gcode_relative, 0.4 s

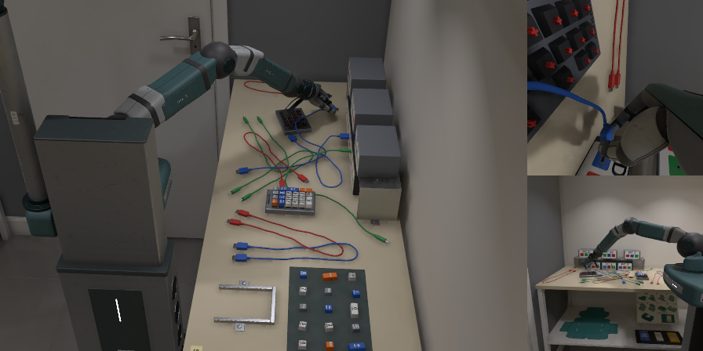R 658 -548 43, 5 -74 -67, 100 6 1, 7, tips 15 31 124, 15 61 125, 7 44 64. Base. Camera -1252 -421 1184, 80 4 -60, 5 -100 0

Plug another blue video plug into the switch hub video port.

G91 G1 X-3.6 Y-4.4 Z-5.9 A-0.5 B-3.7 C-1.4 S0.0
M100 (middle) 0.1 1.1 -1.3
